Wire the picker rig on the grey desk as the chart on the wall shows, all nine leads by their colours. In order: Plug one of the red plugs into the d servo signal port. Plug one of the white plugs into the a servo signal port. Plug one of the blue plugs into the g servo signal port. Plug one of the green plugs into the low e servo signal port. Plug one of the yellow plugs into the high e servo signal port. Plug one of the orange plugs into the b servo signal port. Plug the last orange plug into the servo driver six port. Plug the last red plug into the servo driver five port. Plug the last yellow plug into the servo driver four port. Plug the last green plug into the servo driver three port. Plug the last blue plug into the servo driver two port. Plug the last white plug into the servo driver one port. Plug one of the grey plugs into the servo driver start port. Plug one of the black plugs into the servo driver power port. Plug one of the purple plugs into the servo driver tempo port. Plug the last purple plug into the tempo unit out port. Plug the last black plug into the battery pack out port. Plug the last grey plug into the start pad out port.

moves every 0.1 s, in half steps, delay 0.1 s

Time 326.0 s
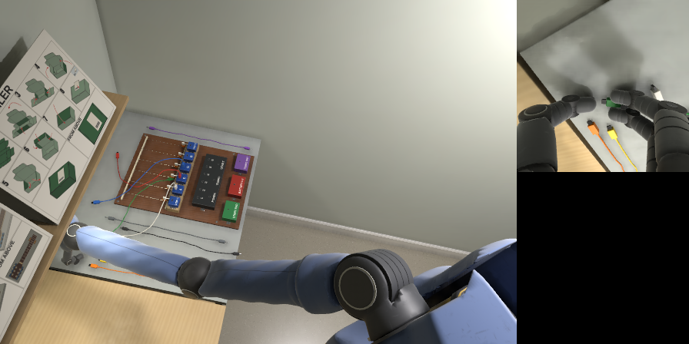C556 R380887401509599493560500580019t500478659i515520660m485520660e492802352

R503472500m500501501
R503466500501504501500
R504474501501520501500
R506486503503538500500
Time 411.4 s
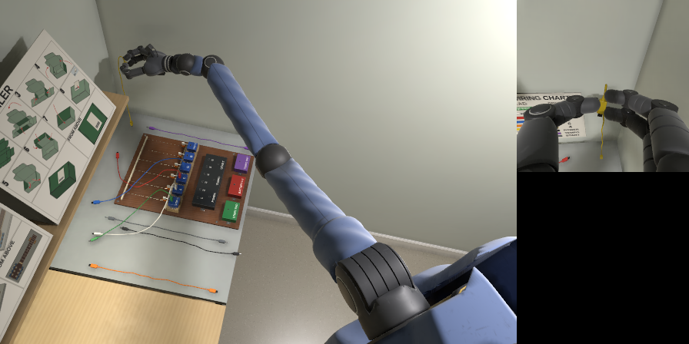C556 R407782550408531525527500596005t500484658i515511660m485513660e547770437

hold
hold
hold
hold
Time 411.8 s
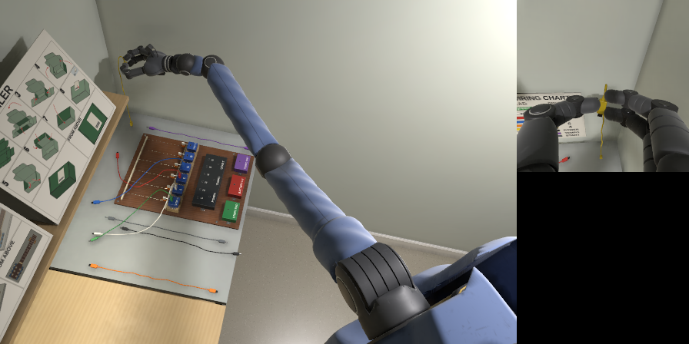C556 R407782550408531525527500596005t500484658i515511660m485513660e547770437

R498498493
R495502490
R492504488
R492504488
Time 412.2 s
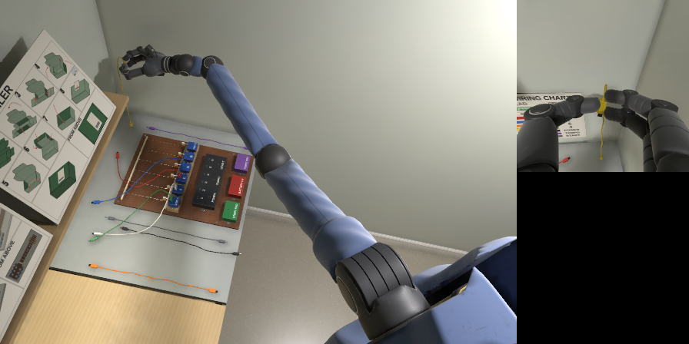C556 R406783549408531525527500596005t500484658i515511660m485513660e546771436

R492506488
R494508489
R497512492
R501514493
